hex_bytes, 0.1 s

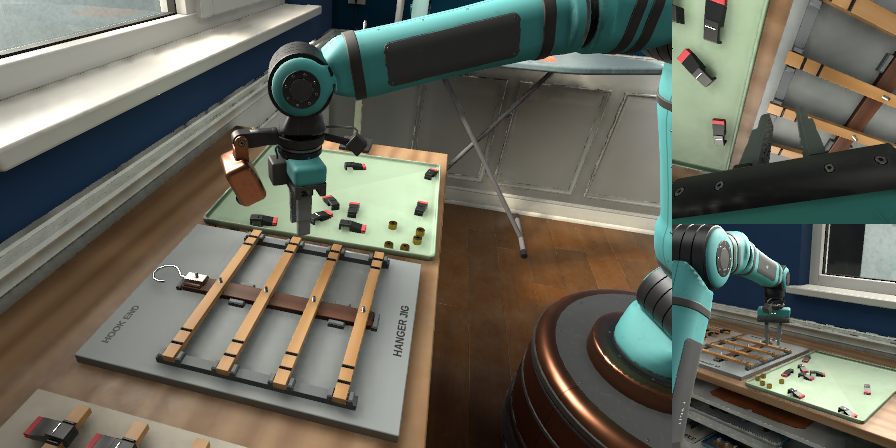R -41 386 595, 0 100 0, 34 0 -94, 29. Base. Camera 467, 2 55 84, 100 -4 0

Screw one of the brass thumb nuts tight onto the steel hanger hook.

8E77F07FE8007FE71ABD4800800800
